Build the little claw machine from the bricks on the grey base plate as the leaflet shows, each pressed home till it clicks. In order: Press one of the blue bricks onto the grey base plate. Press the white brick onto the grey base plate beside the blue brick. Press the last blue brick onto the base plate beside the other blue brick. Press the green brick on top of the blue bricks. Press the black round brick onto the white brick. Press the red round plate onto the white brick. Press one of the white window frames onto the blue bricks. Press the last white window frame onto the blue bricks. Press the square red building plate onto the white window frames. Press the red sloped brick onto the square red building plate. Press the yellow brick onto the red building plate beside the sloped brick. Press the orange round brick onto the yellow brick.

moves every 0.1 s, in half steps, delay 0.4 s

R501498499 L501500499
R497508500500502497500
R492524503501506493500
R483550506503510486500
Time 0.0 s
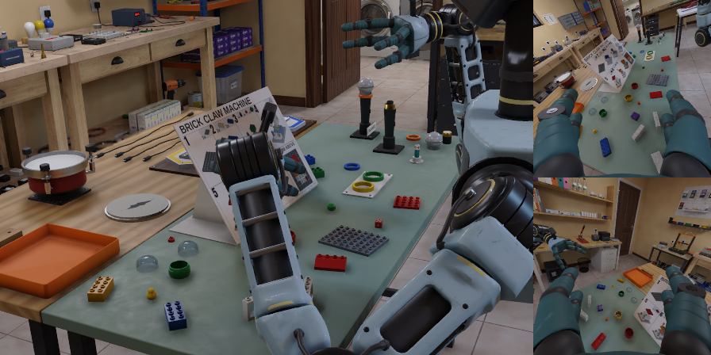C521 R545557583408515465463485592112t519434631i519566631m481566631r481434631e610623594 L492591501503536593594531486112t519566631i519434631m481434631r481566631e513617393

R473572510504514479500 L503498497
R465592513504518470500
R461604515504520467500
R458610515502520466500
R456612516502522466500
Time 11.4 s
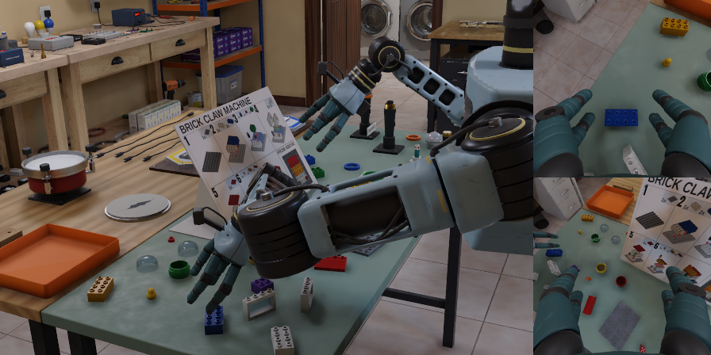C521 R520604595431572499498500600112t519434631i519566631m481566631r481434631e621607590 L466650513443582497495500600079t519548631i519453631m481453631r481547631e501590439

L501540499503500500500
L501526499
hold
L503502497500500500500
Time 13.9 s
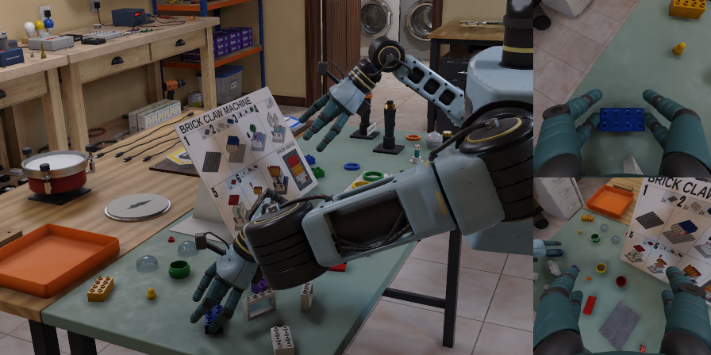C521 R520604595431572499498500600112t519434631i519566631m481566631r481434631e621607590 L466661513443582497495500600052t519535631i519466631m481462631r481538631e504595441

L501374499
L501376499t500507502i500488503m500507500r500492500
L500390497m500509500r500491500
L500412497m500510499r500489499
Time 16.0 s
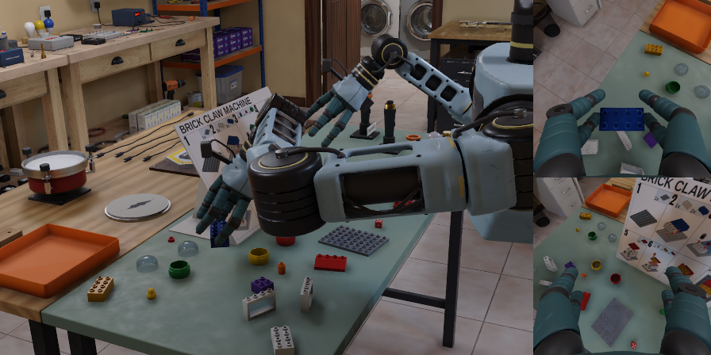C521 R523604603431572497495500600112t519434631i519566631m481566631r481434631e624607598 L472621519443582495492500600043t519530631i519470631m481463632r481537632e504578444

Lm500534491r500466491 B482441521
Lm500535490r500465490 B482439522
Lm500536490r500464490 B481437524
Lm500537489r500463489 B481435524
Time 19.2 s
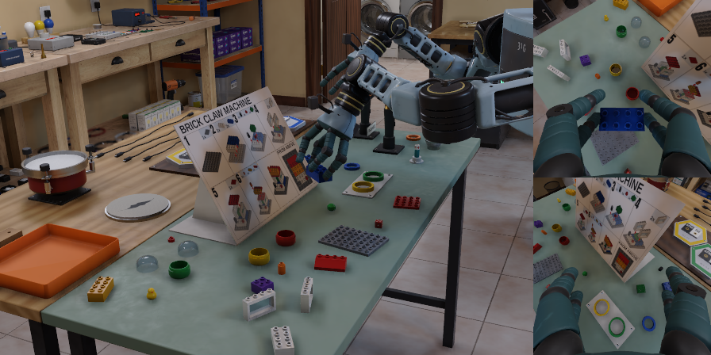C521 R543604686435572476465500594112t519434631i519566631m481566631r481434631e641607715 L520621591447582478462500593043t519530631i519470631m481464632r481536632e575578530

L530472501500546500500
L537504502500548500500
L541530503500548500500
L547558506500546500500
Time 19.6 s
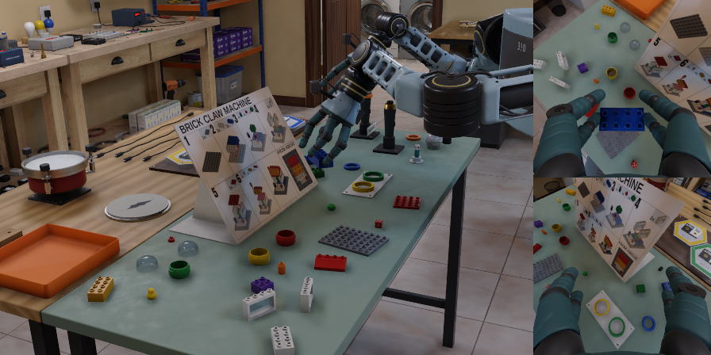C521 R543604686435572476465500594112t519434631i519566631m481566631r481434631e641607715 L521612591444582487477500597043t519530631i519470631m481464632r481536632e575574526

L551582507500546500500
L551592507501548499500
L547598506501548499500
L543604505501546499500
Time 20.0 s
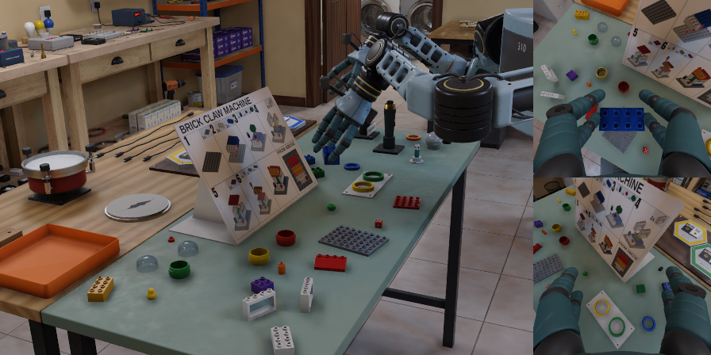C521 R543604686435572476465500594112t519434631i519566631m481566631r481434631e641607715 L527613592442582502505500600043t519530631i519470631m481464632r481536632e577574518

L535610504500542500500
L531616502500540500500
L524616501500538500500
L516600498500534500500
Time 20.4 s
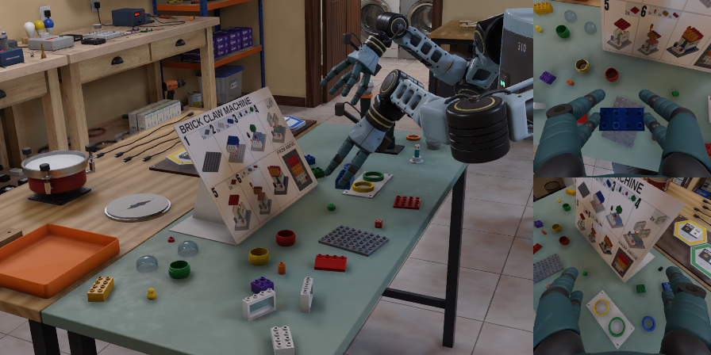C521 R543604686435572476465500594112t519434631i519566631m481566631r481434631e641607715 L535628594445582518532500595043t519530631i519470631m481464632r481536632e582580510

L508578497501526501500
L504548498503516500500
L503526497
L501510499
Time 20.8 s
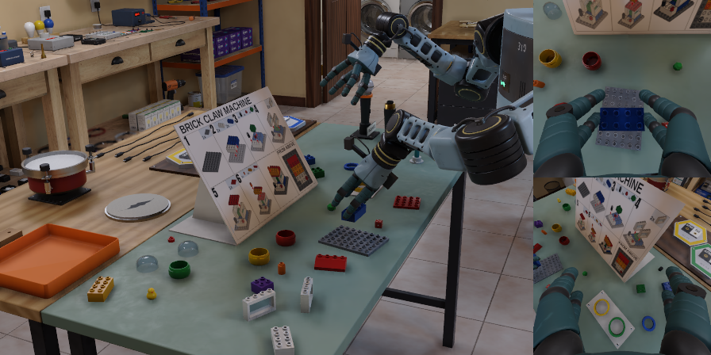C521 R543604686435572476465500594112t519434631i519566631m481566631r481434631e641607715 L540648595451582530553501585043t519530631i519470631m481464632r481536632e586588506

hold
L501502499
hold
hold
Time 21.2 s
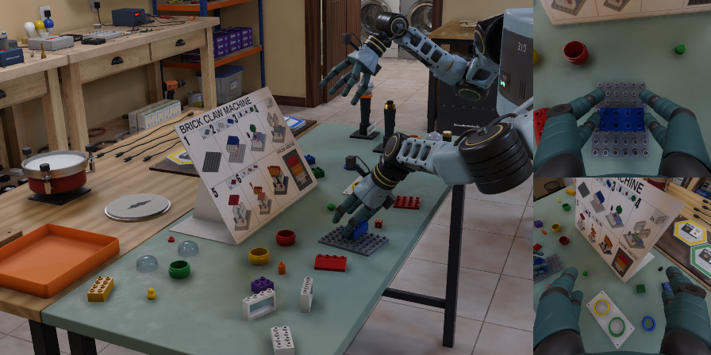C521 R543604686435572476465500594112t519434631i519566631m481566631r481434631e641607715 L540656595454582535561500579043t519530631i519470631m481464632r481536632e588591505

hold
hold
L499500499
L497500497
L497502497
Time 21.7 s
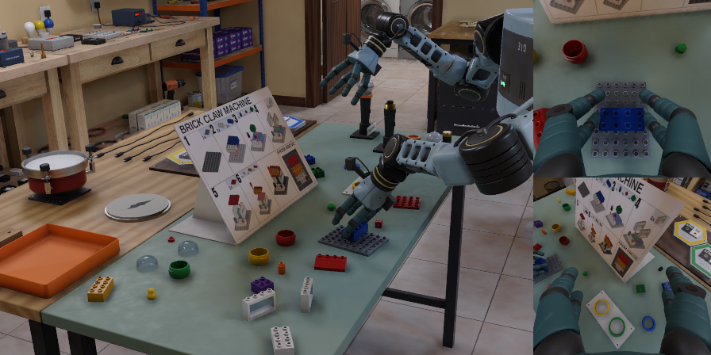C521 R543604686435572476465500594112t519434631i519566631m481566631r481434631e641607715 L540657595454582535561500579043t519530631i519470631m481464632r481536632e588592505

L499504499
hold
hold
L501500499
hold
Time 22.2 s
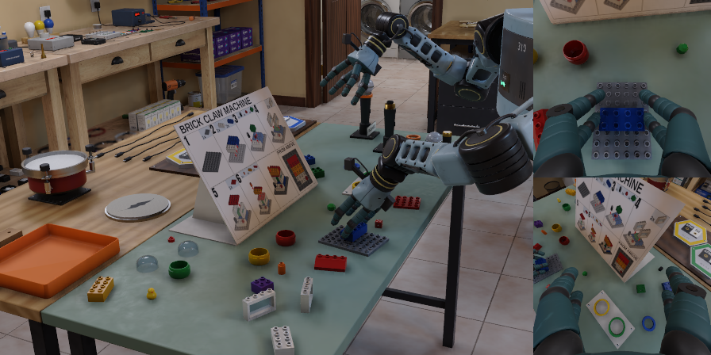C521 R543604686435572476465500594112t519434631i519566631m481566631r481434631e641607715 L540657595454582535561500579043t519530631i519470631m481464632r481536632e588592506

hold
L501502499
L501508499
L503514500
L504516498
L504518498
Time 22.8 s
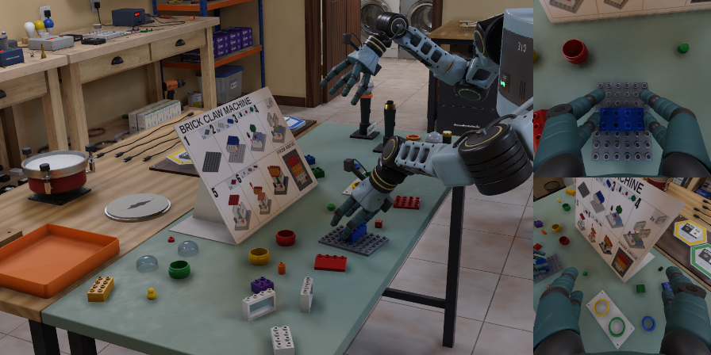C521 R543604686435572476465500594112t519434631i519566631m481566631r481434631e641607715 L539658595454582535561500579043t519530631i519470631m481464632r481536632e588592506

L501522499
L501524499
L501526499
L501524499
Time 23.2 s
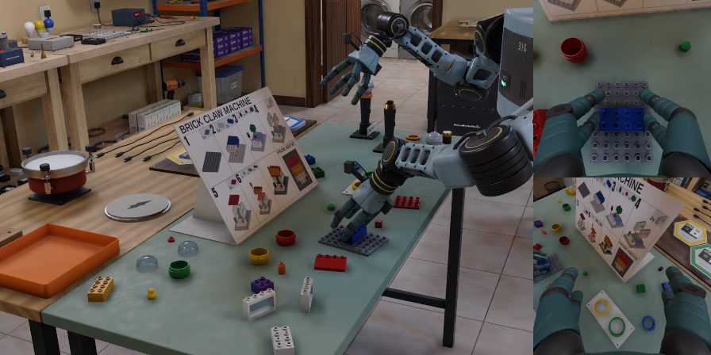C521 R543604686435572476465500594112t519434631i519566631m481566631r481434631e641607715 L539659595454582535561500579043t519530631i519470631m481463632r481536632e588593506

L503524497
L503526497
L503528497
L501530499499498499500
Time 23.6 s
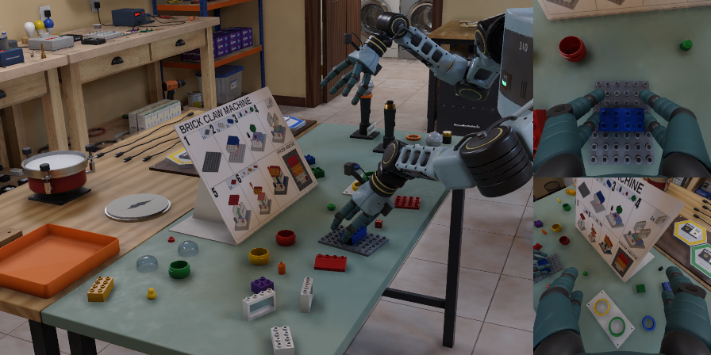C521 R544604686435572476465500594112t519434631i519566631m481566631r481434631e641607715 L539660595454582535561500579043t519530631i519470631m481463632r481536632e588593506

hold
hold
hold
L500500497t500508500i500492500m500540488r500463488
Lt500520500i500480500m500529494r500474495
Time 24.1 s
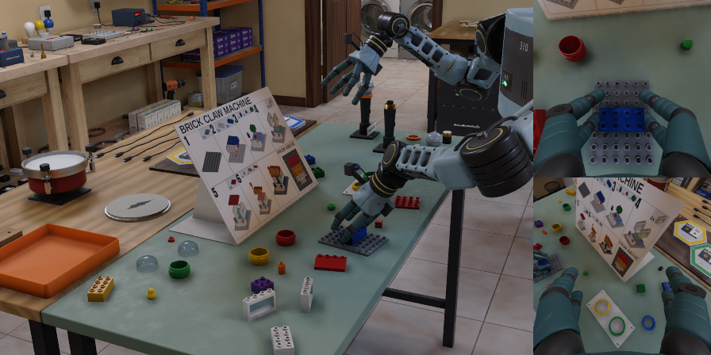C521 R544604686435572476465500594112t519434631i519566631m481566631r481434631e641607715 L540660595454582535561501580043t519530631i519470631m481463632r481536631e588593507

L501502496t500519500i500481500m500526496r500477497
L501502496501500501500m500524497r500479498
Lm500521497r500481498
Lm500518498r500483499
Lm500516499r500485499
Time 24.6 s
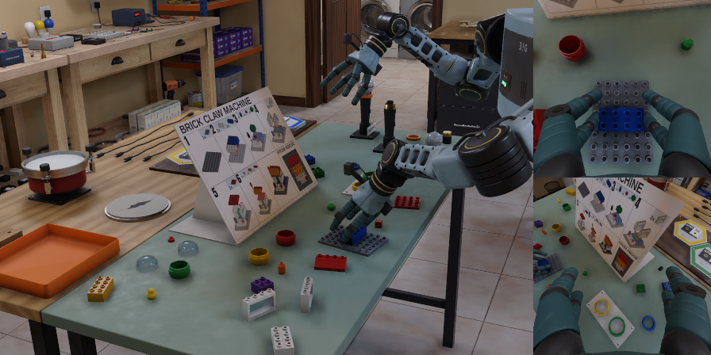C521 R543604686435572476465500594112t519434631i519566631m481566631r481434631e641607715 L539660595455582534560500580059t519538631i519463632m481463632r481536631e588593507

Lm500513499r500488499
Lm500511500r500490500
Lm500508500r500493500
Lm500506500r500495500
Lm500503500r500497500
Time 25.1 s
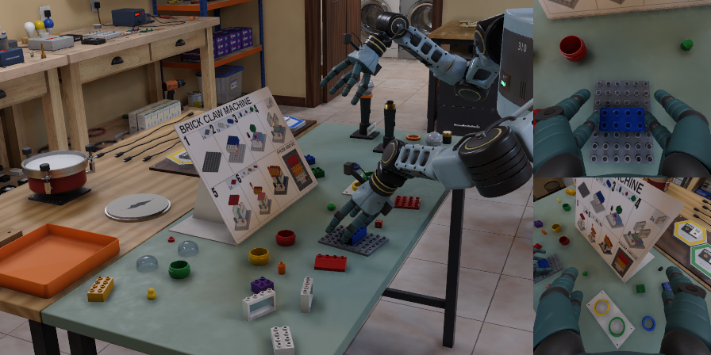C521 R543604686435572476465500594112t519434631i519566631m481566631r481434631e641607715 L539660595454582535561500580084t519550631i519450631m481463632r481538632e588593506

Lm500501500r500499500
Lm500498500r500502500
Lm500496500r500504500
Lm500494500r500506500
Lm500491499r500508499
Lm500491499r500508499
Lm500493499r500506499
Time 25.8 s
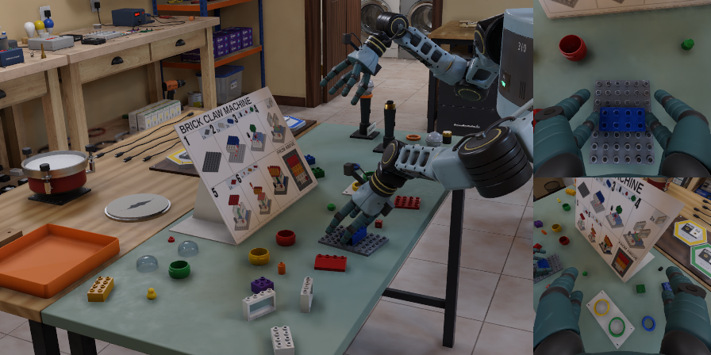C521 R543604686435572476465500594112t519434631i519566631m481566631r481434631e641607715 L539660595454582534560500580084t519550631i519450631m481461632r481540632e588593506

Lr500504499
hold
hold
L501478499
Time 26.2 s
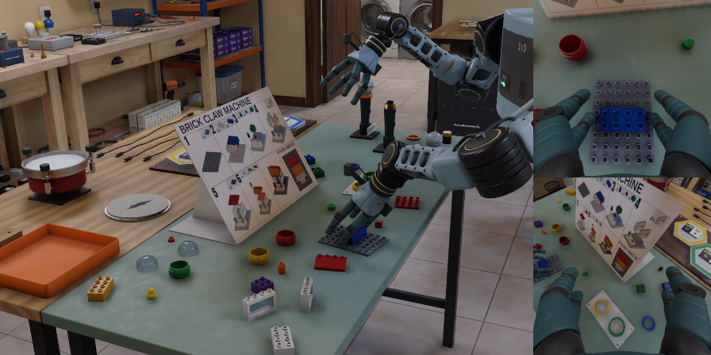C521 R543604686435572476465500594112t519434631i519566631m481566631r481434631e641607715 L539660595454582534560500580084t519550631i519450631m481452632r481548632e588593506

L501458493r500499500
L489440468500498500500t500495501i500507501m500507501r500492501
L476438435500494500500t500497500i500502500m500503500r500497500
L463444403500486500500t500494500i500509500m500508500r500491500
L457454386500478500500t500501499i500499499m500499499r500500499
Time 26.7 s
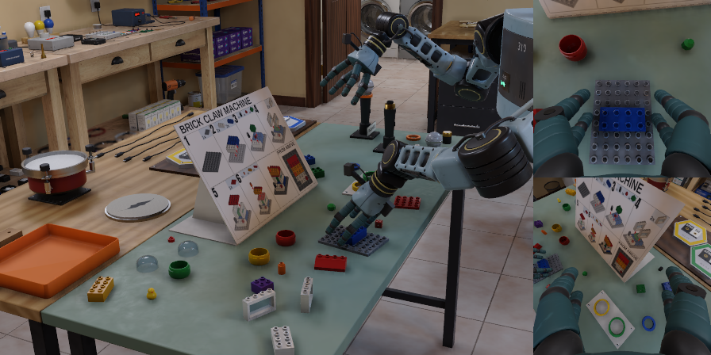C521 R543604686435572476465500594112t519434631i519566631m481566631r481434631e641607715 L539660595454582534560500580084t519550631i519450631m481450631r481550631e588593506

L451462378500472500500t500501500r500502500
L451468375499470499500t500502500
L448470372499470499500e537464455
L449472371499472499500
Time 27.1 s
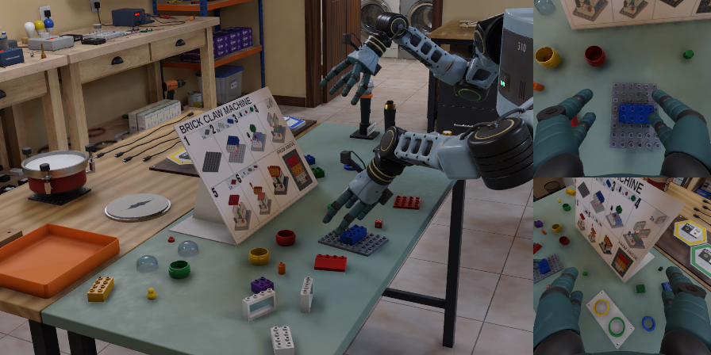C521 R543604686435572476465500594112t519434631i519566631m481566631r481434631e641607715 L536650586453582533558500582076t519546631i519454632m481454632r481545631e591587499

L449472371499474499500
L449472371499476499500
L449472371500478500500
L449474371500478500500
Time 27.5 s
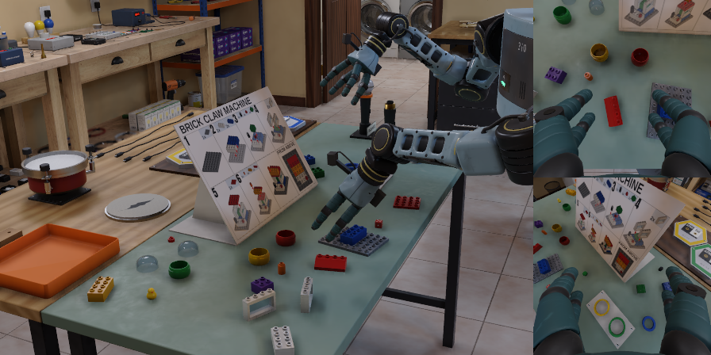C521 R543604686435572476465500594112t519434631i519566631m481566631r481434631e641607715 L527644566449582525544500590078t519547631i519453631m481453631r481547631e597582490

L449474371500476500500
L449474371499476499500
L449476371499472499500
L448482372499468499500
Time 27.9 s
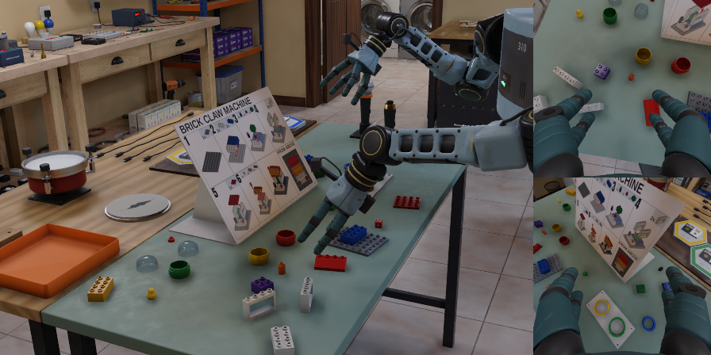C521 R543604686435572476465500594112t519434631i519566631m481566631r481434631e641607715 L518640544447583517531500595078t519547631i519453631m481453631r481547631e603577485

L449498374499466499500
L451514378500468500500
L457544392499472501500
L466566412499476501500e468520525
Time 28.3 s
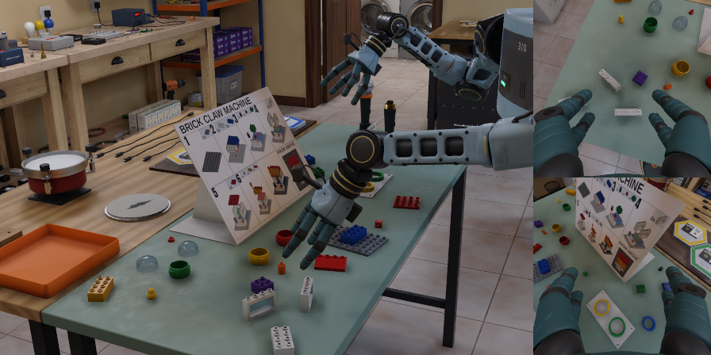C521 R543604686435572476465500594112t519434631i519566631m481566631r481434631e641607715 L509636522446583510517499599078t519547631i519453631m481453631r481547631e606575483

L478574442497480500500
L491568469497486500500
L497548489
L501526499499496501500
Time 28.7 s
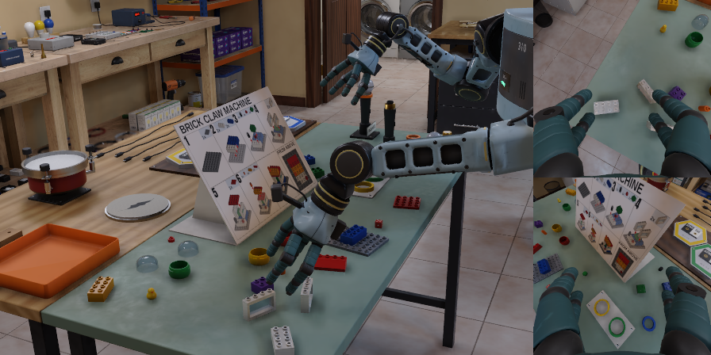C521 R543604686435572476465500594112t519434631i519566631m481566631r481434631e641607715 L500637501445584500499499600078t519547631i519453631m481453631r481547631e604576484

L501512501
hold
hold
L503500500
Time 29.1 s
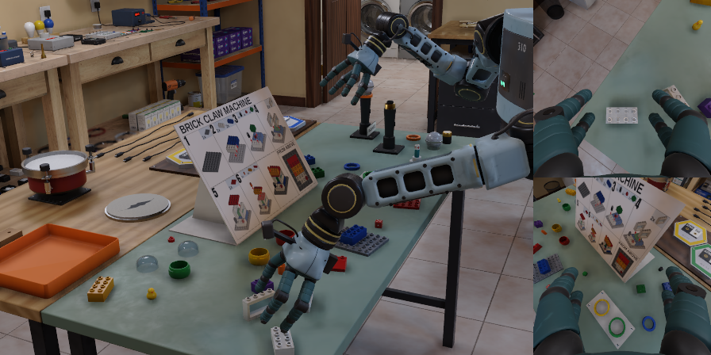C521 R543604686435572476465500594112t519434631i519566631m481566631r481434631e641607715 L497649493446584495490500599078t519547631i519453631m481453631r481547631e600580488

hold
hold
hold
hold
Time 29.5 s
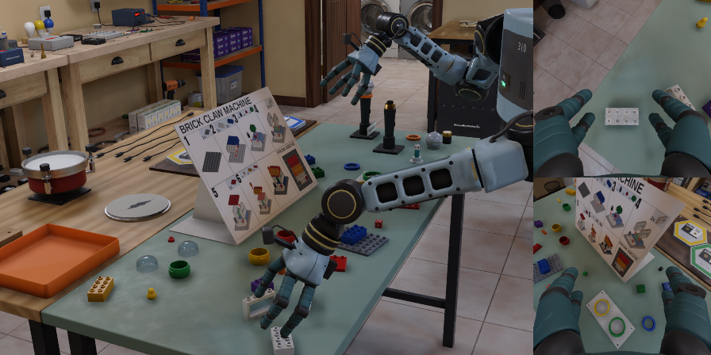C521 R543604686435572476465500594112t519434631i519566631m481566631r481434631e641607715 L497650493446584494489500599078t519547631i519453631m481453631r481547631e599580488

hold
L501498501
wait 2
L501510501
L500524503
L502540504
L500548503
L503546503
L501538501500500500500
L501524501
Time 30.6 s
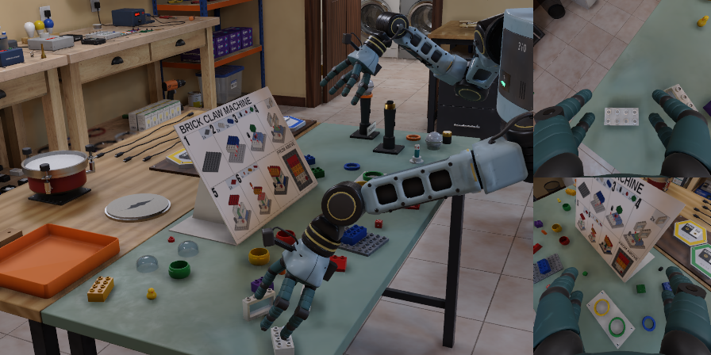C521 R543604686435572476465500594112t519434631i519566631m481566631r481434631e641607715 L497652494446584494489500599078t519547631i519453631m481453631r481547631e599581489

hold
L503502500
Lt500495500i500507500m500506500r500495500
Lt500489500i500513500m500512500r500489500
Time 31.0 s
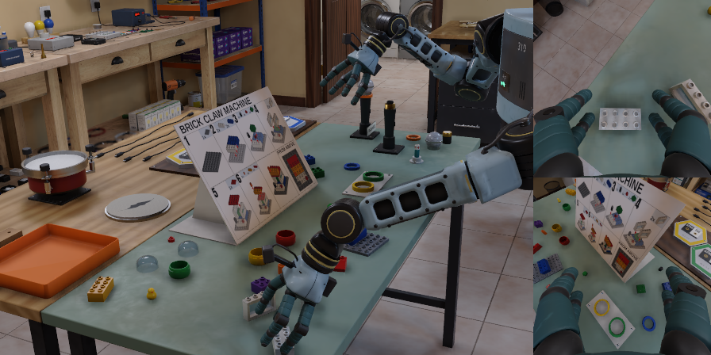C521 R543604686435572476465500594112t519434631i519566631m481566631r481434631e641607715 L496660494446584494489500599078t519547631i519453631m481453631r481547631e597584491

Lt500489500m500512500r500489500
Lt500498500i500505500m500505500r500496500
Lt500493499i500512499m500512499r500488499
Lt500488498i500519497m500521497r500479497
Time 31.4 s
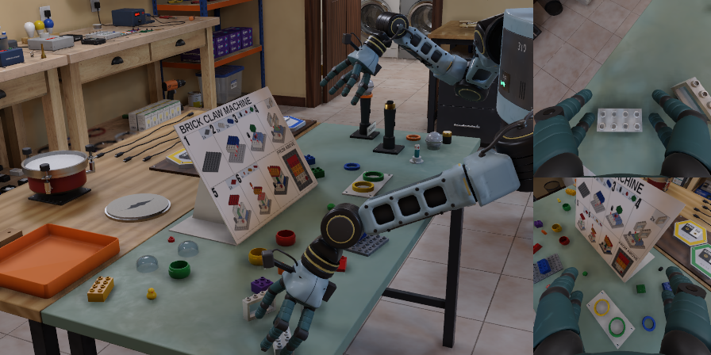C521 R543604686435572476465500594112t519434631i519566631m481566631r481434631e641607715 L496661494446584494489500599076t519546631i519454631m481453631r481546631e597585492

Lt500485497i500522495m500525495r500475495
Lt500502501i500494501m500503500r500496500
hold
Lr500495500
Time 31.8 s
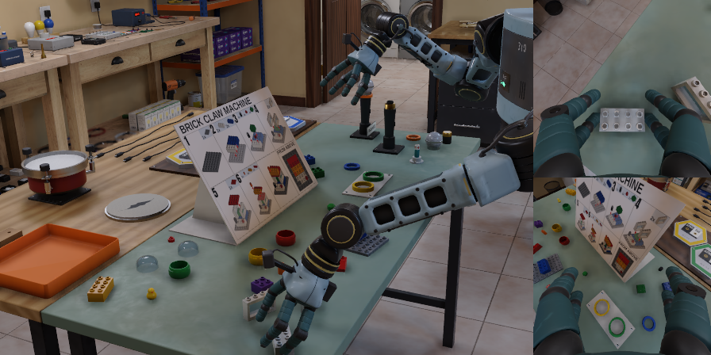C521 R543604686435572476465500594112t519434631i519566631m481566631r481434631e641607715 L496661494446584494489500599056t519537631i519465631m481462631r481539631e597585492

Lm500505500
Lm500506500r500493499
Lm500507500
Lr500492499
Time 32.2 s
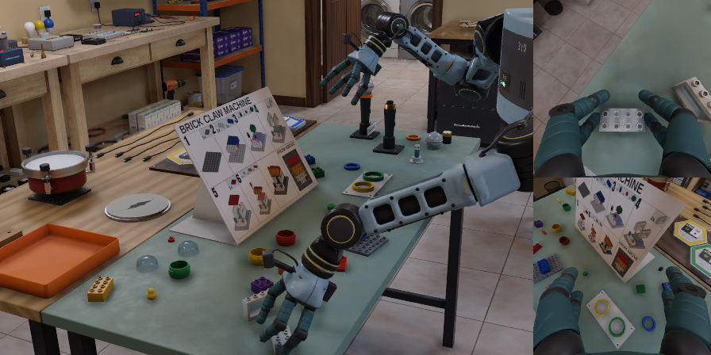C521 R543604686435572476465500594112t519434631i519566631m481566631r481434631e641607715 L496661494446584494489500599042t519531631i519473630m481462631r481538631e597585492

Lm500508499r500492499
Lm500509499r500491499
hold
Lm500510499r500490499
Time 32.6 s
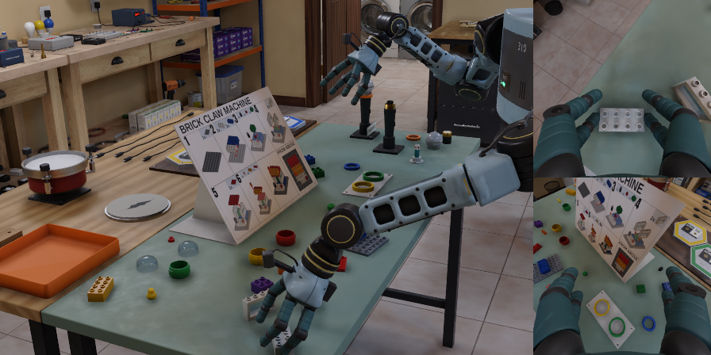C521 R543604686435572476465500594112t519434631i519566631m481566631r481434631e641607715 L496661494446584494489500599052t519534632i519466631m481462631r481538631e597585492

Lm500511499
L503488500r500489499
L503468500m500512499
L504442507500504500500t500498500i500503500m500505500r500495500
L512416520500510500500t500493499i500511499m500511499r500489499
L524408545500516500500t500487497i500519496m500520497r500480497
L538416573500518500500t500485496i500523494m500526495r500474495
L550438598501522499500i500516495
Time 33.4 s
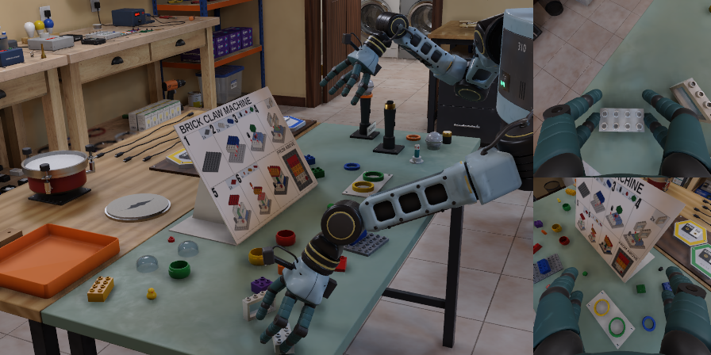C521 R543604686435572476465500594112t519434631i519566631m481566631r481434631e641607715 L497659494446584494489500599052t519534632i519466631m481462631r481538631e597584491

L557462611501530499500t500508502i500488503m500509500r500492500
L560480616501534499500m500510499r500491499
L562494620501534499500m500512499r500489499
L563502622501530499500m500513499r500487499e501496499
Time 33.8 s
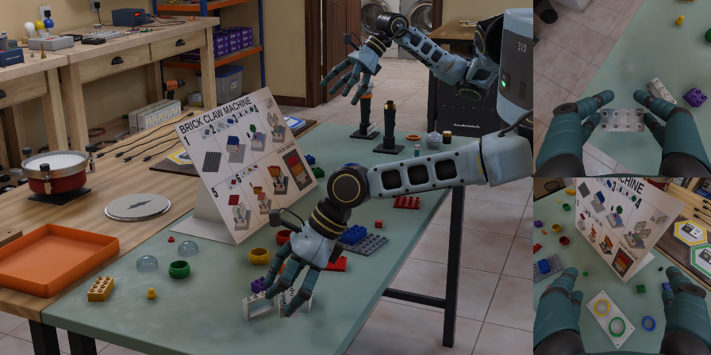C521 R543604686435572476465500594112t519434631i519566631m481566631r481434631e641607715 L501645502445584498498500600018t519520628i519485627m481463631r481537631e602579486

L563506625501528499500i500497500m500515498r500486499
L563508625500526500500m500516498r500484499
L563510625500524500500m500518498r500483498
L565510623501524499500m500519497r500482497
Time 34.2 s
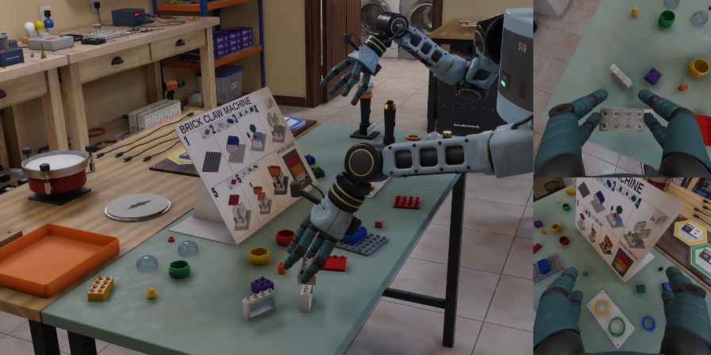C521 R543604686435572476465500594112t519434631i519566631m481566631r481434631e641607715 L510641521446584508515500599041t519529631i519472631m481462632r481537631e606577483

L565510623501524499500m500520497r500480497
L563510622501524499500m500521497r500479497
L563510622503526500500m500523496r500478496
L562510618503528500500m500524496r500477496
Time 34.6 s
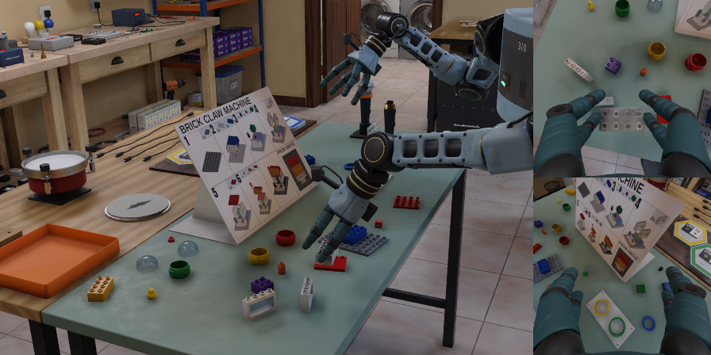C521 R543604686435572476465500594112t519434631i519566631m481566631r481434631e641607715 L521643542448584515529501596043t519530631i519470631m481463632r481537632e605577484

L559512615500534500500m500525495r500475495e461512535
L554512602500532500500m500526495r500474495
L546512588500524500500m500528494r500473494
L538514573501514499500m500529493r500472493
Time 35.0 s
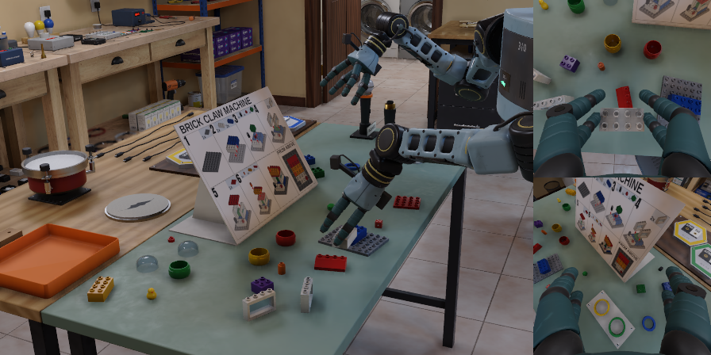C521 R543604686435572476465500594112t519434631i519566631m481566631r481434631e641607715 L531644563451584523543500590043t519530631i519470631m481463632r481537632e600580488

L534514563m500530493r500470493
L531520555501504499500m500531492r500469492
L525524543501504501500m500532492r500468492
L518524531501504501500m500533491r500467491
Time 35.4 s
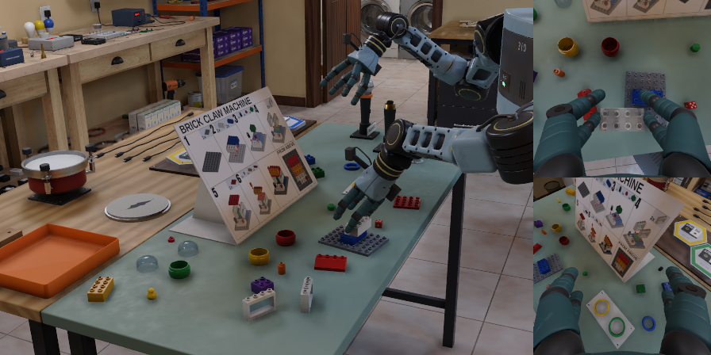C521 R543604686435572476465500594112t519434631i519566631m481566631r481434631e641607715 L540647580455584530557501582043t519530631i519470631m481463632r481537632e594583494

L510518515m500534491r500466490
L506510506500502500500m500535490r500465490
Lm500536489r500464489
L501502499m500538489r500463488
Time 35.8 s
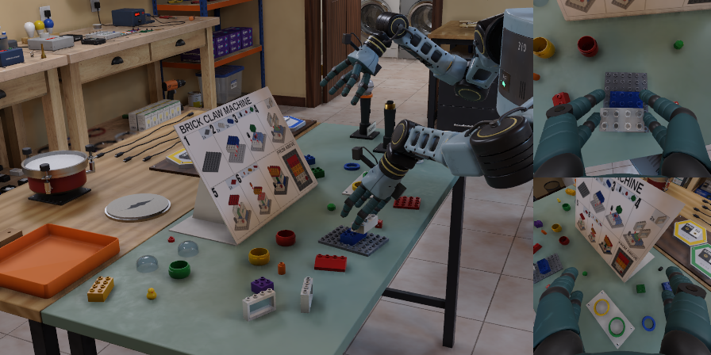C521 R543604686435572476465500594112t519434631i519566631m481566631r481434631e641607715 L545650590457584532559500580043t519530631i519470631m481463632r481537632e590587500

L501502499m500539488r500462488
Lm500540487r500461487
Lm500541486r500460486
Lm500542486r500459486
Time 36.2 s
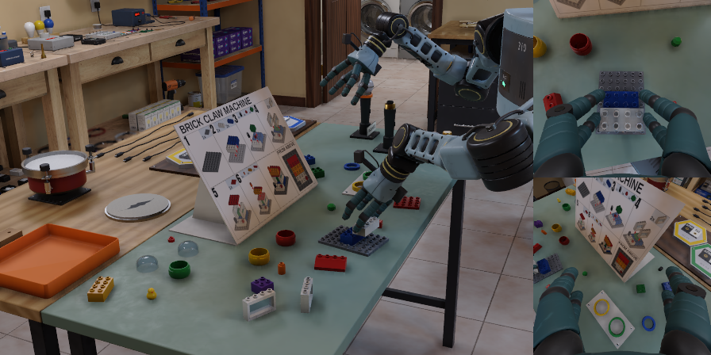C521 R543604686435572476465500594112t519434631i519566631m481566631r481434631e641607715 L545652591457584533560500580043t519530631i519470631m481463632r481537632e590589501

Lm500543485
Lr500458485
Lm500544484r500457485
Lm500545484
Lr500456484
Lr500455484
hold
hold
L503500497
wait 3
L503508494
L504516493
L503524494
